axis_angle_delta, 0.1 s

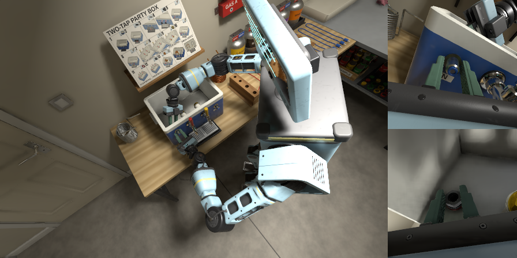R 579 -15 160, 1 67 -74, -58 -60 -55, 26. L 533 32 160, 72 -69 -2, -67 -70 25, 29. Base. Camera 199 438 1079, 24 -42 -87, -96 -21 -16

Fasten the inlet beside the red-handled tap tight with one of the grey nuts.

right position: 0.0 0.0 -0.1; rotation: -0.84 -0.44 -0.32 0.2; gripper: 0.0
left position: 0.0 0.0 -0.1; rotation: -0.72 0.69 0.02 25.9
base: 0.0 0.0 0.0
